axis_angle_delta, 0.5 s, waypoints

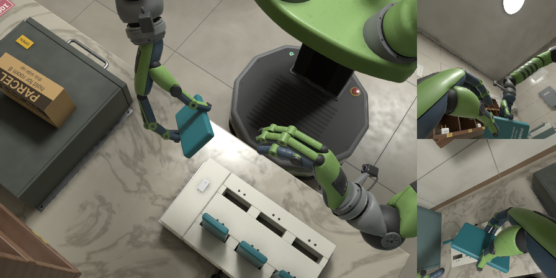R 684 -47 369, -15 82 -56, 79 -24 -57, 63, tips 13 23 147, 24 101 144, 6 101 144. L 667 90 381, 15 -97 -20, 1 21 -98, 37, tips 15 -15 146, 23 -68 144, 6 -67 144. Camera 928 158 1024, -30 -22 -93, -60 80 1

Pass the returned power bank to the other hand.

right position: 1.9 3.0 -0.6; rotation: -0.26 0.43 -0.86 24.6; gripper: 4.8; thumb: 0.1 1.3 0.0; index: 0.0 -0.7 0.1; middle: 0.0 -0.7 0.0
left position: -0.1 -0.5 -0.7; rotation: 0.14 -0.88 0.45 9.6; thumb: 0.0 0.0 0.0; index: 0.0 0.0 0.0; middle: 0.0 0.0 0.0
